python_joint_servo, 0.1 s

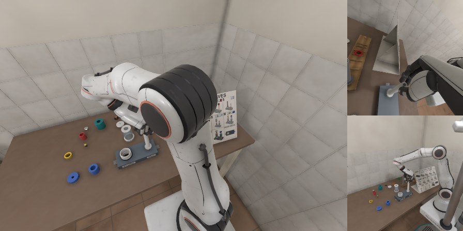R joints -25 14 102 -60 117 110, 474 87 188, 1 -1 -100, -50 -86 0, 12, tips 21 50 177, 34 82 178, 9 84 178, -14 59 81, -31 59 73. Torso joints 519. Base. Camera 16 126 737, 64 -28 -71, -40 -92 0
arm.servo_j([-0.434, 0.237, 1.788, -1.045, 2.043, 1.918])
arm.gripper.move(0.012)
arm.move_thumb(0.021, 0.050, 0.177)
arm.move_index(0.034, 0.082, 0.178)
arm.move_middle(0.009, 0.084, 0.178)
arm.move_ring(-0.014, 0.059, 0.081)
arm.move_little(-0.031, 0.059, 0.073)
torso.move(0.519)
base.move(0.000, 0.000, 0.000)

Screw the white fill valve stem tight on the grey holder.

arm.servo_j([-0.322, 0.334, 1.656, -0.930, 2.229, 2.136])
arm.gripper.move(0.000)
arm.move_thumb(0.023, 0.062, 0.173)
arm.move_index(0.033, 0.078, 0.177)
arm.move_middle(0.009, 0.079, 0.176)
arm.move_ring(-0.014, 0.060, 0.079)
arm.move_little(-0.031, 0.059, 0.072)
